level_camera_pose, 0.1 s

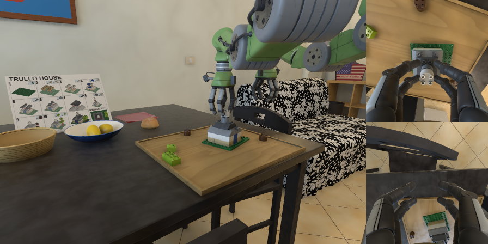R 387 151 999, 0 100 0, 54 0 -84, 45, tips 18 -31 147, 18 30 147, -18 30 147, -18 -30 146. L 150 169 796, -1 100 -1, 67 1 74, 25, tips 19 20 146, 18 -20 146, -18 -21 147, -18 22 147. Base. Camera 303, 0 26 97, 100 1 0
R597538500500600500554500416045t500500500i500500500m500500500r500500500 L537542449499600499567501574025t500500500i500500500m500500500r500500500 B500500500

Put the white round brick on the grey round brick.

L537543449499600499567501574025m500510497r500490497
